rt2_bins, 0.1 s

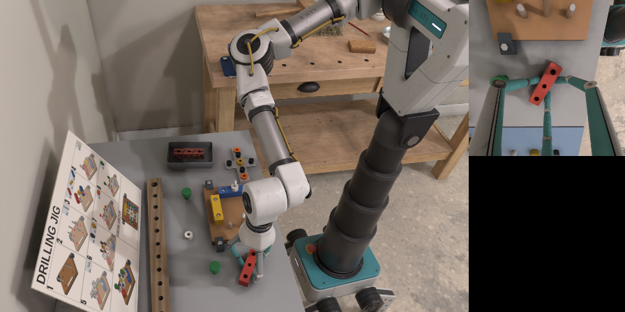R 442 177 15, 0 0 -100, -83 56 0, 31, tips 0 -23 200, 18 12 200, -17 12 200. Camera 660 639 944, -21 -67 -72, -97 25 5

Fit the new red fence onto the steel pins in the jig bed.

0 128 128 128 128 128 128 213 128 127 128 126 127 127 129 127 127
